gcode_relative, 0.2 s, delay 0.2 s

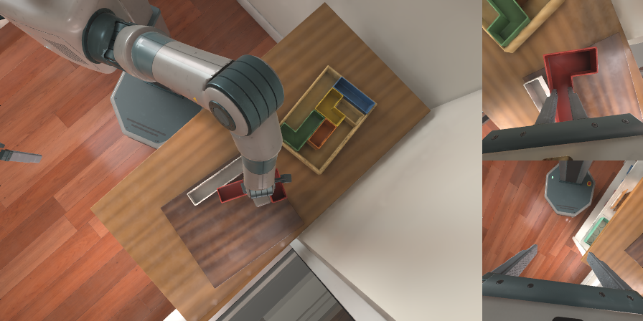R 442 -13 295, 0 0 -100, 0 100 0, 128. L 258 669 117, 0 0 -100, 74 67 0, 27. Base. Camera 283 621 1128, -8 -2 -100, -40 92 1

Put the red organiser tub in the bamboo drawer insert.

T2 G91 G1 X-22.1 Y19.7 Z0.3 A-0.2 B0.0 C-13.7 S30.1
